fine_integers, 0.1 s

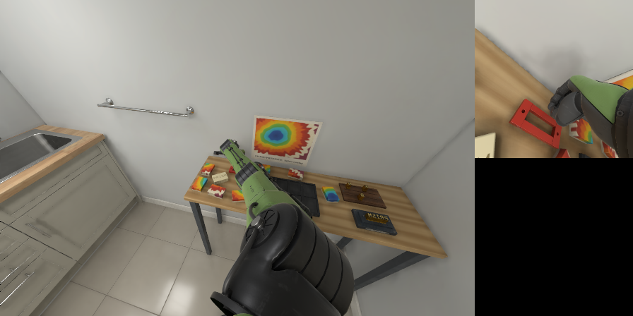R 439 -700 41, -22 -4 -98, 21 -98 -1, 0, tips 17 51 117, 23 57 124, 6 52 121, -10 43 56. Base. Head -60 40. Camera 94 -75 697, 38 -66 -65, -86 -50 0
43936,-70048,4117,30902,3257,-3440,0,1726,5064,11744,2259,5663,12362,619,5160,12115,-988,4261,5589,0,0,0,-10450,7010

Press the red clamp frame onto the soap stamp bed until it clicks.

43833,-69964,4221,30902,3257,-3424,0,1927,6611,10896,2064,4165,11811,473,4060,11670,-986,4217,5596,3,0,0,-10444,7011
